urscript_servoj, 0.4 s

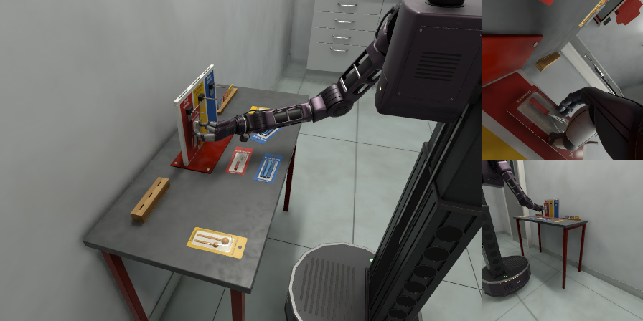R joints 23 14 -34 67 -22 20 -48, 619 -29 912, 100 2 9, -2 100 1, 37, tips 13 15 104, 20 64 105, 5 64 105, -8 36 47, -18 35 43. Torso joints 739. Base. Camera 226 742 1459, 24 -74 -62, -95 -30 -1
servoj([0.3950, 0.2424, -0.5869, 1.1693, -0.3760, 0.3504, -0.8387])
rq_move(139)
set_thumb([0.013, 0.015, 0.104])
set_index([0.020, 0.064, 0.105])
set_middle([0.005, 0.064, 0.105])
set_ring([-0.008, 0.036, 0.047])
set_little([-0.018, 0.035, 0.043])
set_torso([0.739])
set_base([0.000, 0.000, 0.0000])

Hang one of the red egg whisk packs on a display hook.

servoj([0.4059, 0.2332, -0.5826, 1.1455, -0.3768, 0.3634, -0.8436])
rq_move(186)
set_thumb([0.013, 0.027, 0.102])
set_index([0.020, 0.058, 0.104])
set_middle([0.005, 0.058, 0.104])
set_ring([-0.008, 0.035, 0.048])
